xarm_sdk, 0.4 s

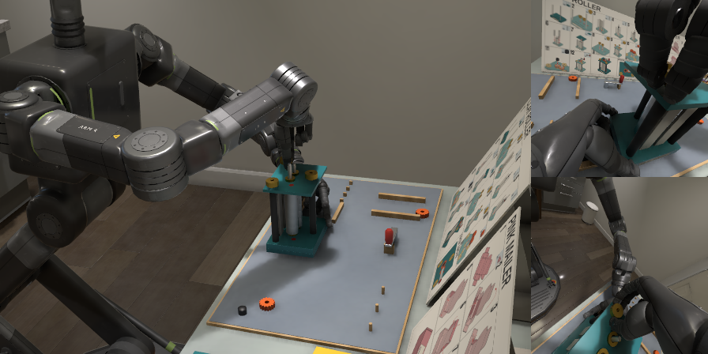R 457 51 169, 0 0 -100, -32 95 0, 19, tips 15 30 125, 24 65 126, 6 63 125, -10 41 66, -21 39 60. L 487 56 27, 2 -77 -64, -100 -1 -1, 67, tips 16 8 124, 16 -104 124, 6 -45 63, -10 -43 56, -22 -42 51. Base. Camera 896 -1253 821, -31 84 -45, 94 32 -6
right.set_servo_cartesian([457.4, 50.8, 169.1, 179.7, 0.0, -161.1])
right.set_gripper_position(172)
right.move_thumb(14.9, 29.8, 124.7)
right.move_index(23.9, 65.4, 125.7)
right.move_middle(6.3, 63.1, 125.3)
right.move_ring(-9.6, 40.5, 65.9)
right.move_little(-21.2, 38.8, 59.6)
left.set_servo_cartesian([487.5, 56.2, 27.1, -178.9, -50.4, -90.1])
left.set_gripper_position(596)
left.move_thumb(16.4, 7.9, 123.9)
left.move_index(15.7, -103.6, 124.5)
left.move_middle(6.2, -45.2, 62.9)
left.move_ring(-10.1, -43.1, 55.8)
left.move_little(-21.8, -41.6, 51.0)
base.move(0.0, 0.0, 0.0)

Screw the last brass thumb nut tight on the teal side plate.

right.set_servo_cartesian([456.8, 48.9, 168.5, 180.0, -0.1, -202.8])
right.set_gripper_position(22)
right.move_thumb(16.2, 43.5, 121.2)
right.move_index(23.1, 57.3, 123.4)
right.move_middle(6.4, 57.0, 123.0)
right.move_ring(-9.6, 40.5, 60.8)
right.move_little(-20.2, 39.3, 55.8)
left.set_servo_cartesian([487.2, 55.3, 25.6, -179.9, -50.3, -89.1])
left.set_gripper_position(464)
left.move_thumb(17.4, -19.0, 126.9)
left.move_index(14.3, -83.1, 128.6)
left.move_middle(6.3, -44.5, 62.4)
left.move_ring(-10.2, -43.4, 55.6)
left.move_little(-21.1, -40.7, 51.7)
base.move(0.1, -0.1, 0.0)
